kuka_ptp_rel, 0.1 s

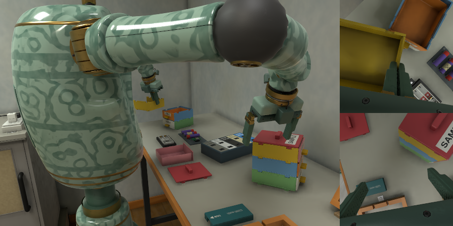R joints 100 62 -110 107 -96 71 -67, 441 -257 200, 3 35 -94, 100 -8 1, 110. L joints 74 99 -92 121 -136 72 44, 336 507 162, 26 16 -95, 55 -84 1, 2. Torso joints 425. Base. Camera 10 -809 454, 28 93 -25, 95 -30 -6

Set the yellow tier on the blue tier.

L: PTP_REL {A1 0.08, A2 -1.88, A3 0.62, A4 -1.54, A5 -0.89, A6 2.32, A7 3.22}
L: GRIP(0.0)
